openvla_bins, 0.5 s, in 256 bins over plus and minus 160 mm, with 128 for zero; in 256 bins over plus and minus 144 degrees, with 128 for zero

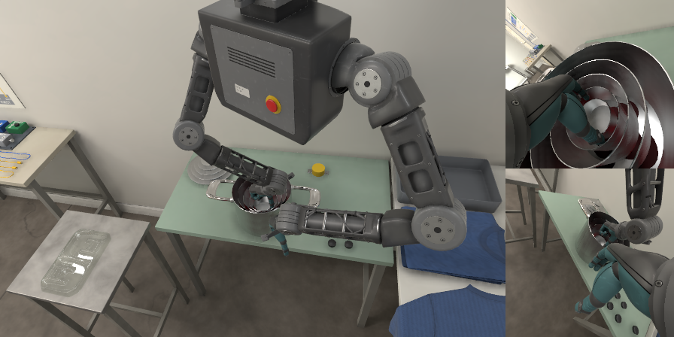R 92 242 1095, 17 79 59, -29 -53 80, 79, tips 15 0 124, 21 93 125, 4 94 126, -12 94 122. L 43 134 1382, 12 71 70, 72 42 -55, 55, tips 15 2 125, 16 -94 126, 6 -43 68, -10 -41 61. Base. Camera 1171, -11 -70 -71

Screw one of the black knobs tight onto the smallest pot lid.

128 128 128 128 128 128 209 128 128 128 128 128 128 128 128 128 128 128 128 124 107 108 128 128 128 151 128 128 127 128 127 128 128 128 128 128 128 128 128 128 128
